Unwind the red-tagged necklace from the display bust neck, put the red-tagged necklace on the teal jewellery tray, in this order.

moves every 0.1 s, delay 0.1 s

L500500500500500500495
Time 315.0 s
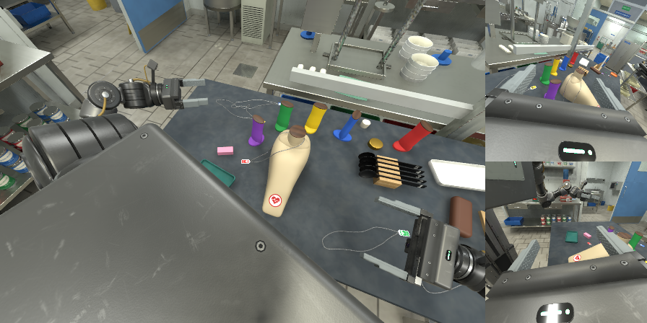C558 R564595276411507545542475587110e623602181 L469595383598507519520487403110e388608311

L502504498500500501500
L506510495500501503484
L511520491501503507500
L515529487501504510485
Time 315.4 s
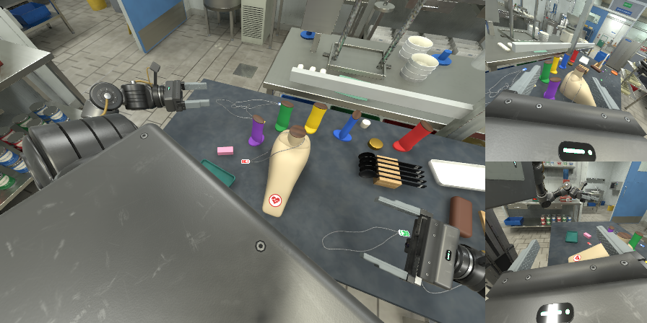C558 R564595276411507545542475587110e623602181 L471598382598510518519488403094e389608311

L519538483501504513500
L523545480501505515484
L525548479501506516500
L525548479501506516484e507504507
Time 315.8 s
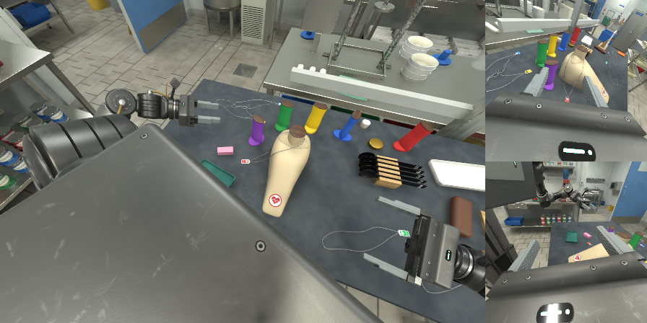C558 R564595276411507545542475587110e623602181 L481618374595531510513493401064e389608312

L524549479501506517500e510506508
L523550480501506517491e512507510
L522550483502505517500e514507513
L520552487502505517500e518509515
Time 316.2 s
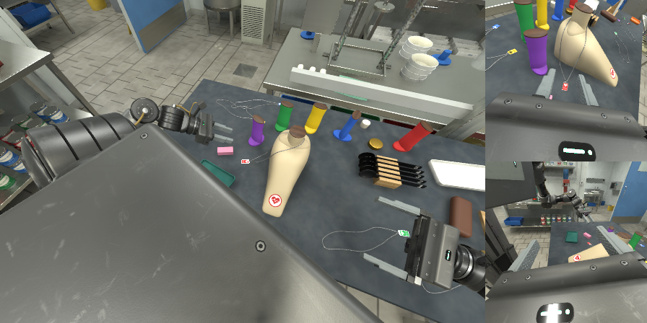C558 R564595276411507545542475587110e623602181 L491639365585552504506498400041e394611316

L517549491501505516500e520509516
L514543495501505514497e521508516
L510533497501504511500
L506523499501502507500
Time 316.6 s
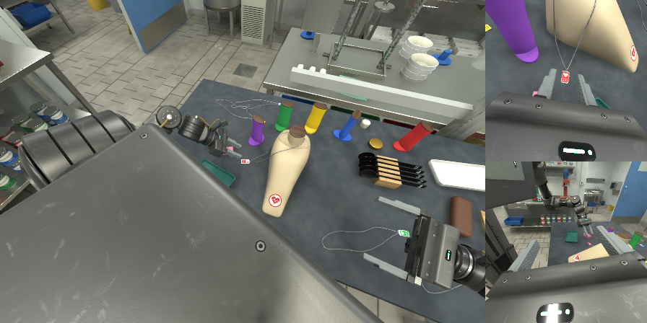C558 R564595276411507545542475587110e623602181 L496656363574567500500500400038e400614321

L503513499500501504500
L501505500
L500501500500500501500
hold
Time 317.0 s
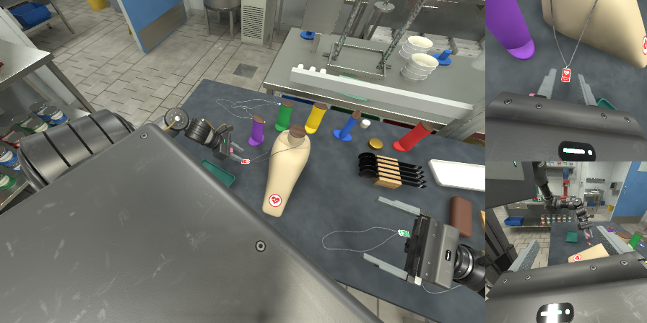C558 R564595276411507545542475587110e623602181 L498661363571571499498500400038e404615323

hold
L504504499
L507509498500499500500
L510512498500498500500
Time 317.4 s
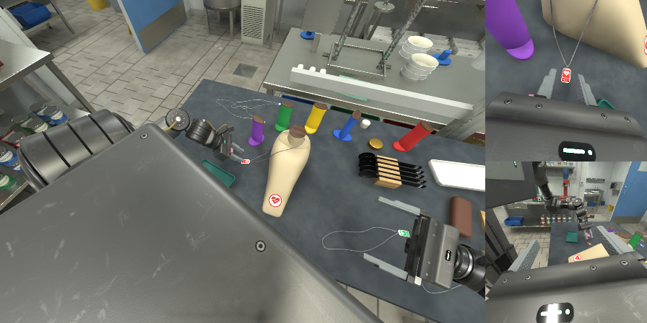C558 R564595276411507545542475587110e623602181 L499662362571571499498500400038e404616323

L512514498500498500500
L510513498
L506511499500499500500
L503508499
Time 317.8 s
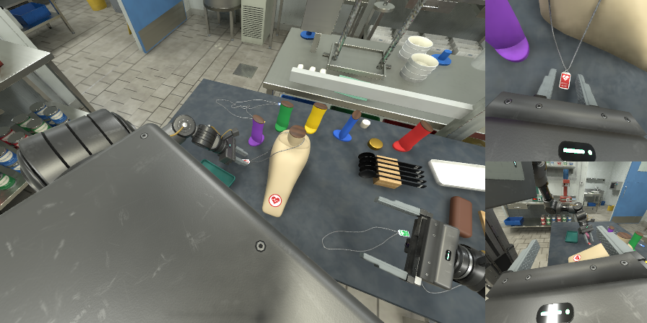C558 R564595276411507545542475587110e623602181 L503668362571571500500500400038e409620321

L501507500
L500504500
L500505500500500500461
hold
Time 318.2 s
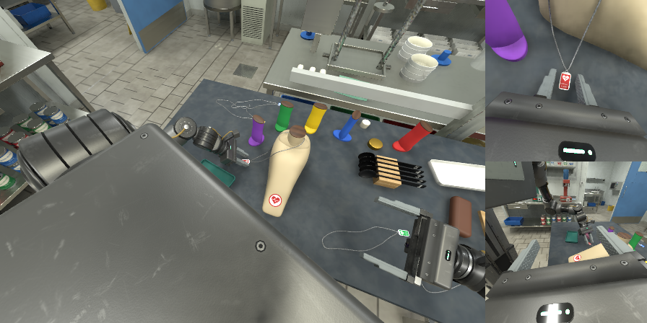C558 R564595276411507545542474587110e623602181 L503669362571570501501500400038e409620321

hold
hold
hold
hold
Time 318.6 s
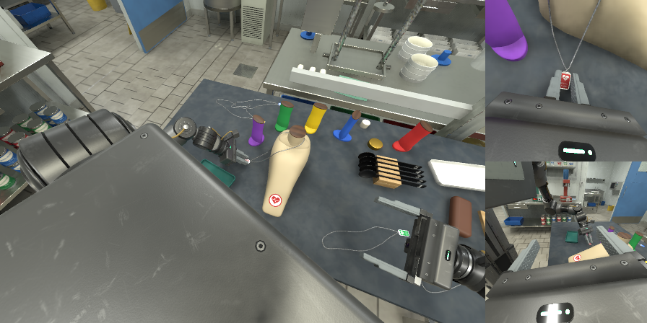C558 R564595276411507545542474587110e623602181 L503668362571570500501500400019e409620321

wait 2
L502498500
L504489501
L507476502e502497508
L509466501500500499500e502495512
L512457500500500498500e503492518
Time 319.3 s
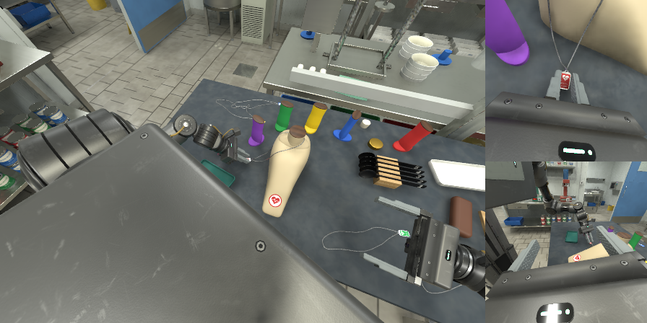C558 R564595276411507545542475587110e623602180 L505662362571570501501500400019e410619323

L516453501500500498500e501484528
L520451503500501498500e502478536
L523452503500501497500e505474540
L524452503e508472541
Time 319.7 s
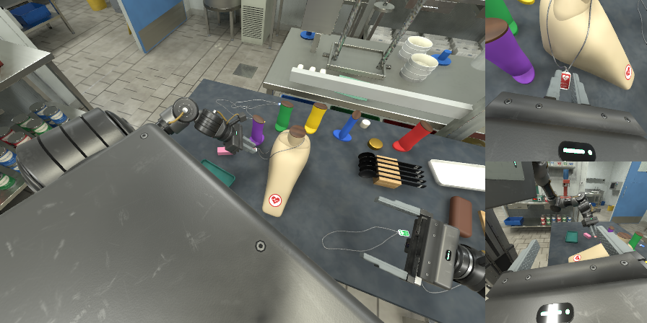C558 R564595276411507545542475587110e623602181 L511645363573569501501501400019e410613333

L525452502499500498500e510468542
L525452502499500498500e516470539
L525452502500500497500e518469536
L525452503e520466536
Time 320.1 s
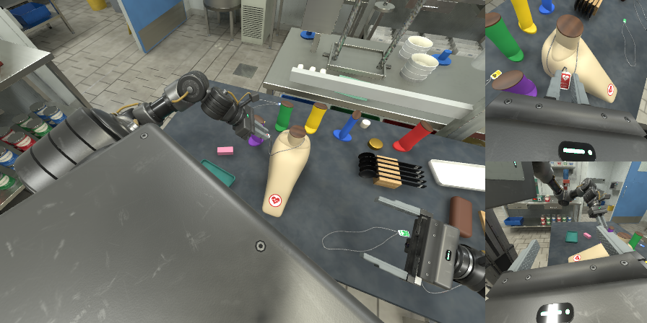C558 R564595276411507545542475587110e623602181 L522625364575567501501500400019e415601350

L524452503500501498500e520460535
L524452503500501498500e522460532
L525452502500500497500e523460528
L525452502e524461525
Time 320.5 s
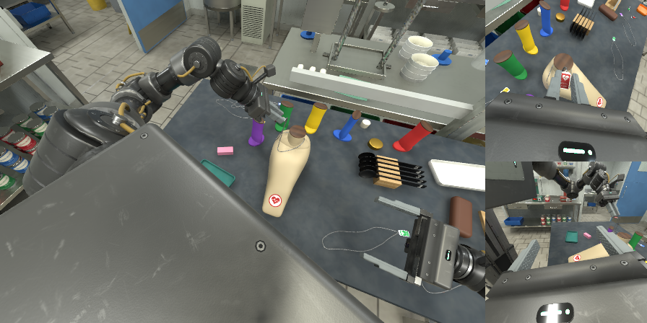C558 R564595276411507545542475587110e623602181 L533602365577564501501500400019e427581367

L525452502500500498500e526461522
L524452503500501498500e525459518
L523451503500500498500e522457516
L519449502500500498500e518456513
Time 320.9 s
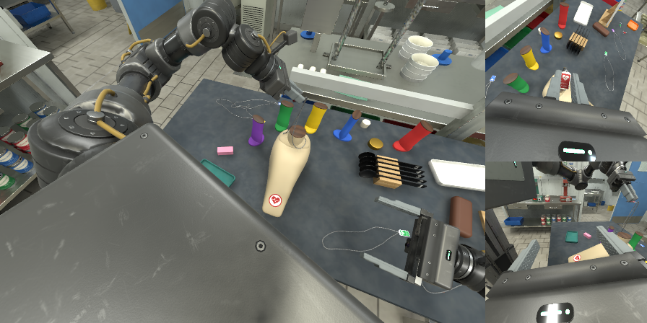C558 R564595276411507545542475587110e623602181 L542585366578562501501500400019e435568374

L515448501500500498500e517457509
L510447501500500498500e512456506
L506449500500500498500e504457502
L501455500500501498500e502467501
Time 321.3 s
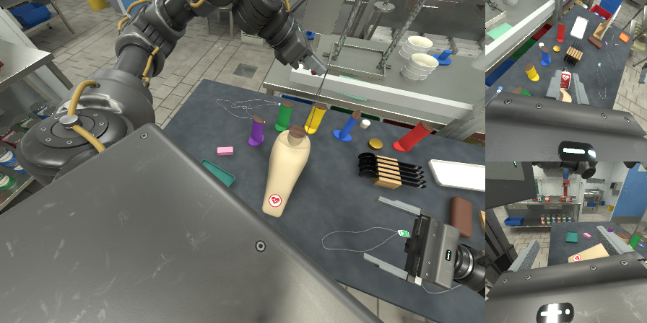C558 R564595276411507545542475587110e623602181 L549560366580560501501500400019e442545378

L496462499500501498500e495472499
L491476497500502499500e487480498
L486486495500503499500
L481498493500505499500
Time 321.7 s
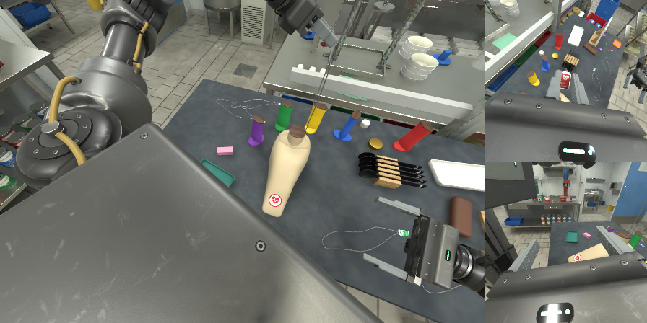C558 R564595276411507545542475587110e623602181 L547547366581558499499500400019e438536377

L476506492500506500500
L470511490500507500500
L465513488500508500500
L459515486500509500500
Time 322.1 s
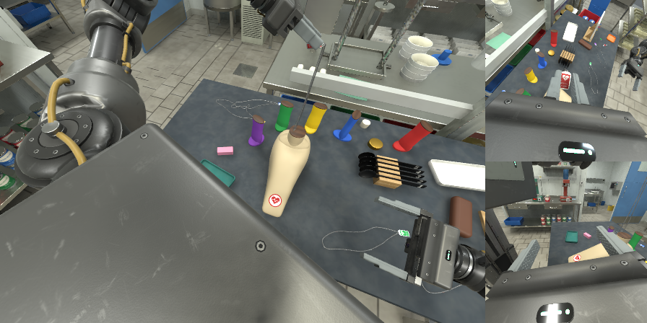C558 R564595276411507545542475587110e623602181 L536549362581558492490501400019e425540374

L456517484500511500500
L454518483500511501500
L454520484499511501500
L454522484499512500500
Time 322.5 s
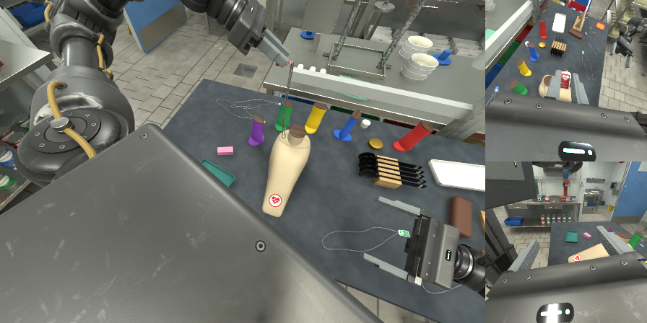C558 R564595276411507545542475587110e623602181 L518557356579558481476501403019e404543365

L454524484500512500500
L454525484500512500500
L455526485500511501500
L457527485500511501500
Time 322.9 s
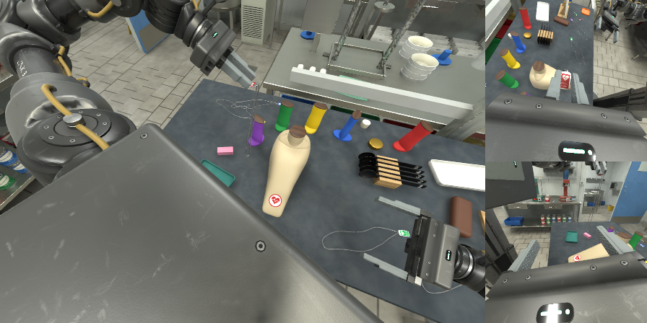C558 R564595276411507545542475587110e623602181 L499567349575558468461501408019e385540350

L459528486500511501500
L463526487499510500500
L467524489499509500500
L472520491500507500500
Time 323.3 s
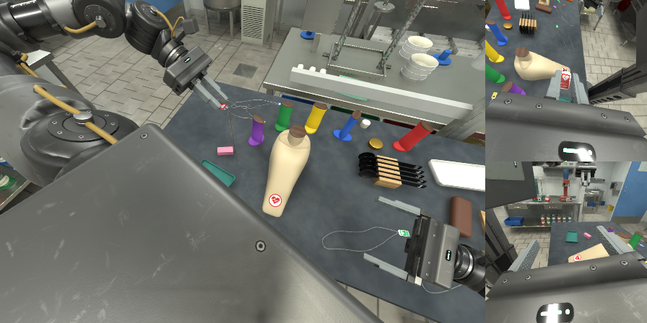C558 R564595276411507545542475587110e623602181 L484577344570558459449500414019e377535340

L476518492500506501500
L481514493500505501500
L485511495500504501500e496499495
L490507497
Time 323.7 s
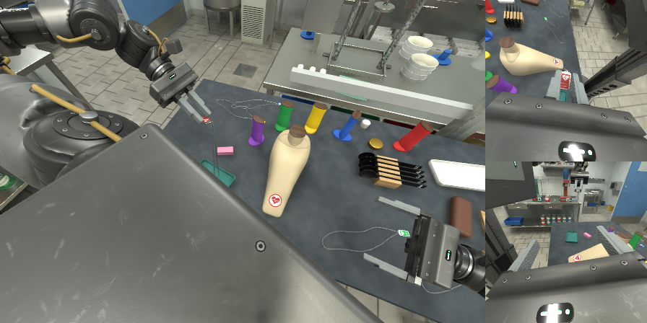C558 R564595276411507545542475587110e623602181 L473585340565558452441500419019e374532334

L495504499500502500500
L497502499
hold
hold
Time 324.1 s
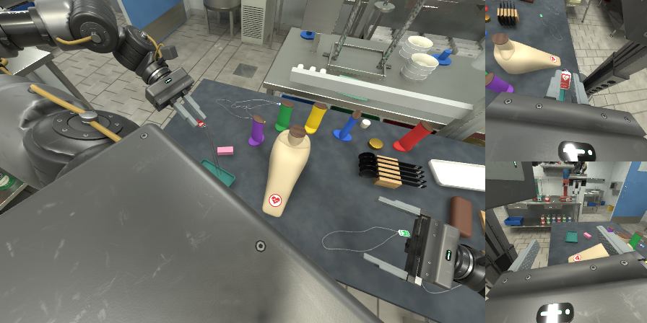C558 R564595276411507545542475587110e623602181 L471586340564558450439500421019e374532334

hold
hold
hold
hold
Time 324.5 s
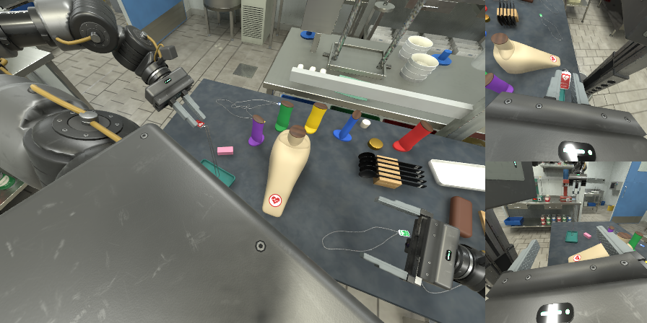C558 R564595276411507545542475587110e623602181 L470586340564558450439500421019e373532334

hold
hold
hold
hold
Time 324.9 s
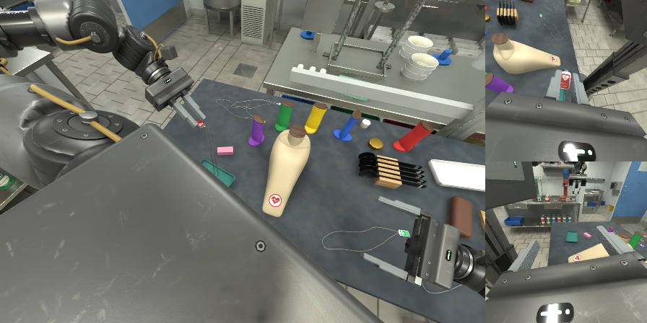C558 R564595276411507545542475587110e623602181 L471586340564558450439500421019e373532334

hold
hold
hold
hold
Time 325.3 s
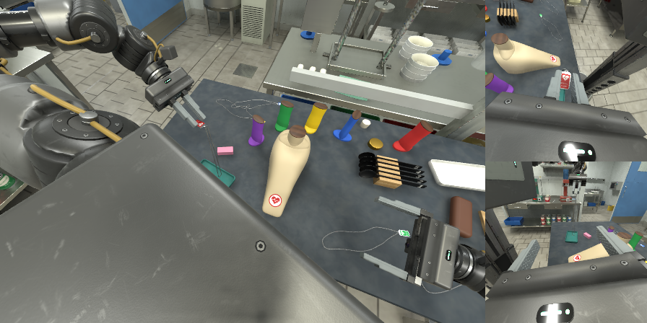C558 R564595276411507545542475587110e623602181 L471586340564558450439500421019e373532334

hold
hold
hold
hold
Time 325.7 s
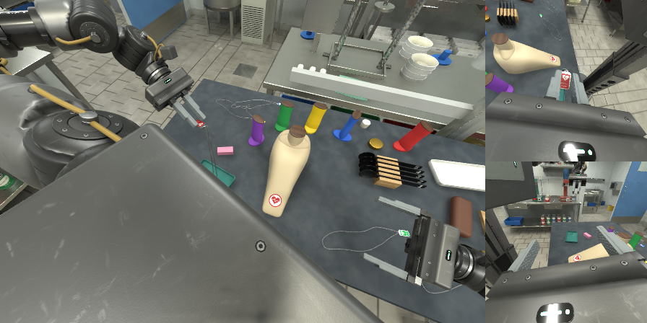C558 R564595276411507545542475587110e623602181 L471586340564558450439500421019e373532334

hold
hold
hold
hold
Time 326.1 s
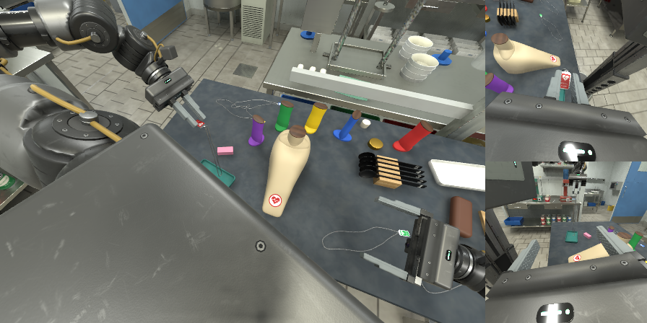C558 R564595276411507545542475587110e623602181 L471586340564558450439500421019e373532334

hold
hold
hold
L500501500
L500506500
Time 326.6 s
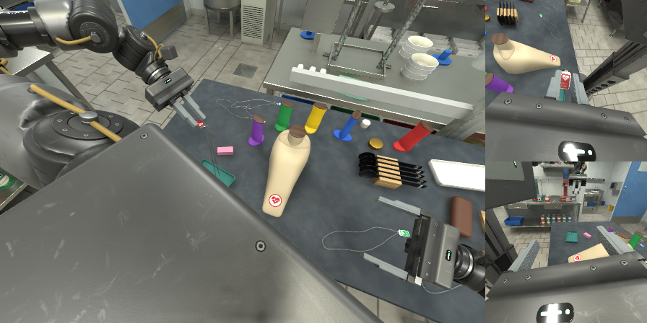C558 R564595276411507545542475587110e623602181 L471586340564558450439500421019e373532334

L500514500501500501500
L500525501
L499533502501500501500
L498539503501500502500
